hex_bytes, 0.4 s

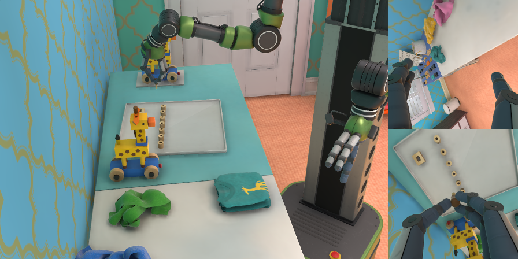R -176 790 1518, -1 100 1, 94 1 -35, 5, tips 0 -11 145, 12 12 146, -12 9 146. L 328 712 854, -45 66 -59, 40 75 53, 126, tips 0 75 145, 12 -74 147, -12 -74 147. Base. Camera 1029, -2 56 83, 100 4 0

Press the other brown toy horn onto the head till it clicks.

4078C35DD800800800FFF8008008008008008008008008007FF7FF805800800800000800800800800800800800800800800800800
